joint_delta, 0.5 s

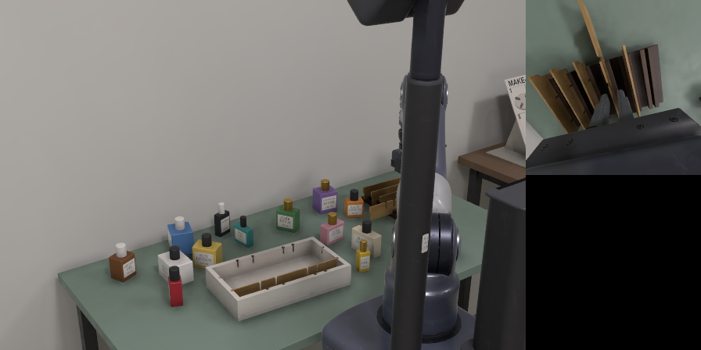R joints 42 63 49 0 69 50, 515 -406 52, 0 0 -100, -100 3 0, 17. Torso joints 518. Base. Camera -799 908 899, 77 -49 -39, -55 -84 -2

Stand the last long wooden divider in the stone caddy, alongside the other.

R501503501500498499483 B500500500
